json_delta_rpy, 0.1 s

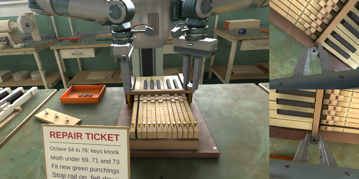R 609 -76 94, 0 0 -100, 100 -4 0, 25. L 612 153 93, 0 0 -100, -71 -71 0, 25. Camera 1178 0 372, -89 -8 -45, -6 100 -7

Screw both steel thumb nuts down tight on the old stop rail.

{"right": {"grip": 0.32}, "left": {"grip": 0.27}}
